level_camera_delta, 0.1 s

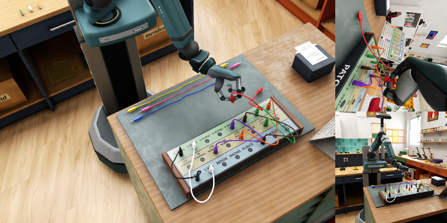R 155 973 725, 17 57 -81, 98 -17 8, 1, tips 18 34 106, 19 55 109, 7 45 63. Base. Camera 1147, -6 81 58, 100 7 0

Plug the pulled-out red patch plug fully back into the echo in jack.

R550521459497499501499t501510495i503487492m500500500 B500500500
